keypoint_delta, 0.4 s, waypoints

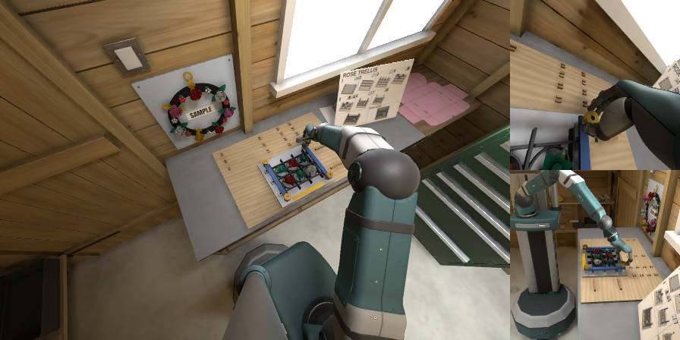R 258 700 519, 2 100 1, 11 -1 99, 22, tips 15 29 124, 24 65 125, 6 66 125. Base. Head 63 63. Camera 1585, 0 89 46, 100 0 0

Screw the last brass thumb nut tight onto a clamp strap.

R501512500498500515495500485t501518495i498490497m499490496 B500500500
